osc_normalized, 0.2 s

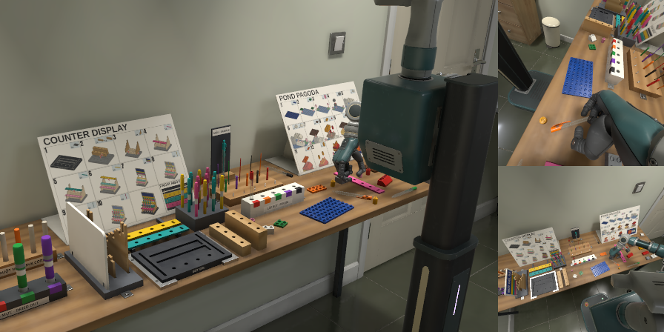R 393 -258 58, -35 -22 -91, 13 95 -28, 11, tips 18 29 106, 17 65 108, 6 43 74, -10 40 66, -22 39 59. Base. Camera -707 1146 785, 71 -60 -37, -64 -77 4

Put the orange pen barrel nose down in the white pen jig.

[0.005, 0.002, -0.020, 0.130, -0.112, 0.153, 0.77, 0.000, 0.000, 0.000, 0.000, 0.000, 0.000, 0.000, 0.000, 0.000, 0.000, 0.000, 0.000, 0.000, 0.000, 0.000, 0.000, 0.000, 0.000]
